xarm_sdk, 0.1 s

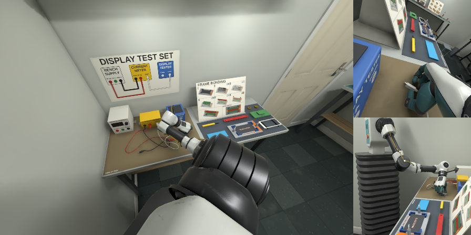R 299 -555 -3, 9 -16 -98, -86 -52 0, 11, tips 17 29 107, 18 65 108, 6 44 69, -10 41 61, -22 40 56. Base. Head -55 46. Camera 37 -72 706, 40 -57 -72, -82 -57 0
arm.set_servo_cartesian([299.5, -554.6, -3.0, 179.9, -10.7, -58.8])
arm.set_gripper_position(94)
arm.move_thumb(17.3, 28.9, 106.8)
arm.move_index(18.0, 64.7, 107.8)
arm.move_middle(6.4, 44.4, 69.3)
arm.move_ring(-10.3, 40.9, 61.3)
arm.move_little(-22.1, 40.4, 55.6)
base.move(0.0, 0.0, 0.0)
head.move(-55.1, 45.9)

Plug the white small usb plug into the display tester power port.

arm.set_servo_cartesian([299.9, -554.2, -0.7, 179.8, -10.7, -58.8])
arm.set_gripper_position(89)
arm.move_thumb(17.3, 29.4, 106.6)
arm.move_index(17.9, 64.6, 108.1)
arm.move_middle(6.4, 43.4, 74.3)
arm.move_ring(-10.4, 40.4, 64.9)
arm.move_little(-21.1, 40.4, 57.6)
base.move(-0.1, 0.0, 0.0)
